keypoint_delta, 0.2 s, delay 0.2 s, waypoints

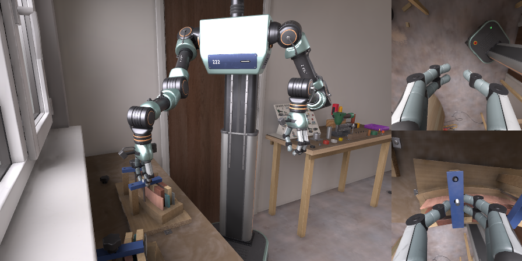R -181 386 799, -1 100 7, -56 -6 83, 20, tips 0 -19 144, 12 19 146, -12 19 146. L 373 303 885, 0 100 1, -33 -1 94, 23, tips 0 21 145, 12 -19 146, -12 -19 146. Base. Camera 1320, 0 25 97, 100 1 0

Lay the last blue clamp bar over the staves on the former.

R500502500497499502503500495t500499500i500501500m500501500 L500500501499500502502500494t500501500i500500500m500500500 B500500500
